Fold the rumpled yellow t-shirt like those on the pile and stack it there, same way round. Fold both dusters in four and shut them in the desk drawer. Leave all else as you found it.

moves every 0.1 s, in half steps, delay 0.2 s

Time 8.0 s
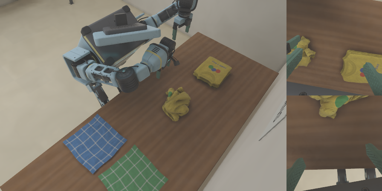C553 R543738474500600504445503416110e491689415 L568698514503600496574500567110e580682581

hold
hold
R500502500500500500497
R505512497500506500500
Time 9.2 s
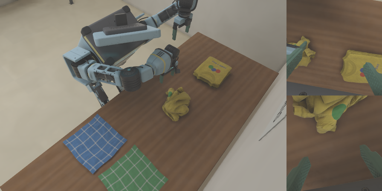C553 R552756472500600500419499442085e496695420 L568698514503600496574500567110e580682581

R524556494500526500500
R517570496500516500500
R513576497
R507566498
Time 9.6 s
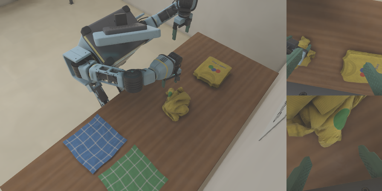C553 R557768470499600500411499455085e498702422 L568698514503600496574500567110e580682581

R504548499
R502526500500500498500
hold
hold
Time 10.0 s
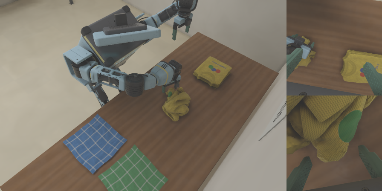C553 R558779470500600500410500455085e499709422 L568698514503600496574500567110e580682581

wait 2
R500500500
R500504500
R500510500
R500512500e501500502
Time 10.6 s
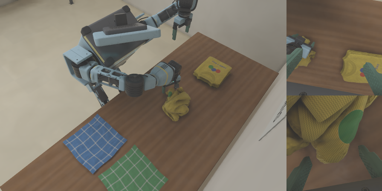C553 R558779470500600500410500455085e499709422 L568698514503600496574500567110e580682581

R500512500
R500510500
R500510500
R500512500
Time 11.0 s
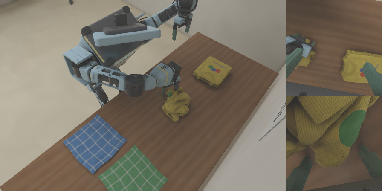C553 R558782470500600500410500455085e500710422 L568698514503600496574500567110e580682581

R500512500
R500510500
R500500500
hold
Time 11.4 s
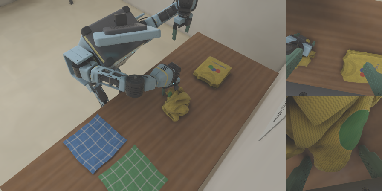C553 R558783470500600500410499455085e500711422 L568698514503600496574500567110e580682581

hold
hold
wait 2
R500500500500500500460
R500500500500500500460
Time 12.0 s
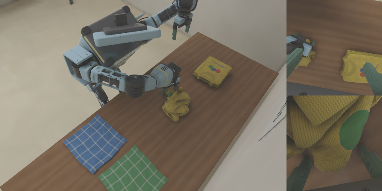C553 R558783470500600500410500455085e500711422 L568698514503600496574500567110e580682581

R500498500500500500460
R500498500500500500460
R500498500500500500460
R500500500500500500490
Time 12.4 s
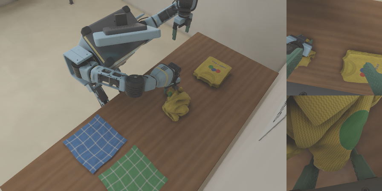C553 R558783470500600500410500455031e500711422 L568698514503600496574500567110e580682581

R500500500500500500490
R500500500500500500490
R500500500500500500490
R500500500500500500493
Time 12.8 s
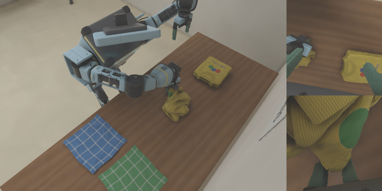C553 R558783470500600500410500455011e500711422 L568698514503600496574500567110e580682581

R500500500500500500494
hold
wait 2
R500502500500500500490
hold
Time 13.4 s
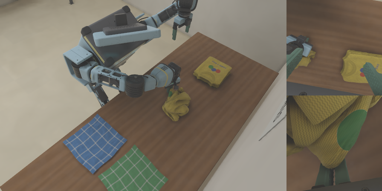C553 R558783470500600500410500455005e500711422 L568698514503600496574500567110e580682581

hold
hold
R500482492
R498460481
R497438470
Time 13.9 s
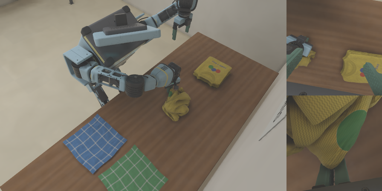C553 R558783470500600500411500455004e499710422 L568698514503600496574500567110e580682581

R496420464
R497412460e477452476
R498412458e478450480
R497414460e476452482
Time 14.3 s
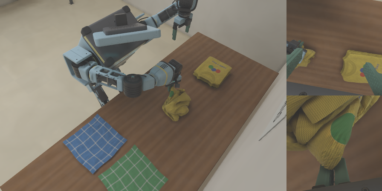C553 R557768463500600500410500456004e495702416 L568698514503600496574500567110e580682581

R496414458
R499416454495498497500
R502416451487494493500
R502416449484492490500
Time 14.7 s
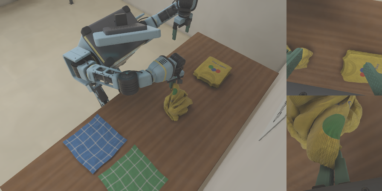C553 R556749454500600500411500455004e490692413 L568698514503600496574500567110e580682581

R500416449482492489500e470448495
R501418445482492489500e472450497
R503418445482490489500e472456497
R503418447482490487500e472458497
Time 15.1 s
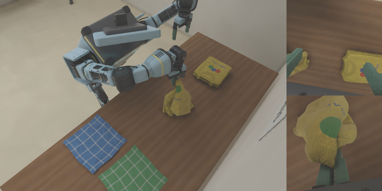C553 R557730442508599488413501450004e484681412 L568698514503600496574500567110e580682581

R503416447482492487500e473460500
R503416447482492489500e475464502
R504416450480490489500e476466505
R506416452481490487500e476466506
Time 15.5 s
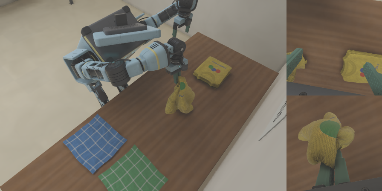C553 R557712430518595476417501444004e478673411 L568698514503600496574500567110e580682581

R509414453479492485500e475466508
R512414458478492482500e477468509
R513412462477492478500e481478504
R515410464475490477500e485486501
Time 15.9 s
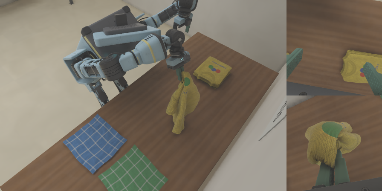C553 R559693420529588463421500438004e473665413 L568698514503600496574500567110e580682581

R517410465475490477500e490492498
R518408467475490475500e493496496
R518410467475490475500e499504496
R516410469475492477500e503508497
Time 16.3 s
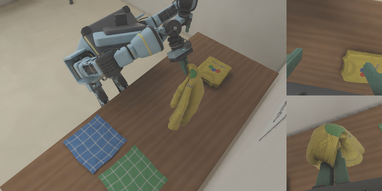C553 R563671411548572450427501432004e471663413 L568698514503600496574500567110e580682581

R515412471477492478500e505506497
R512428476480492481500e503504497
R509450482485494486500
R505474489
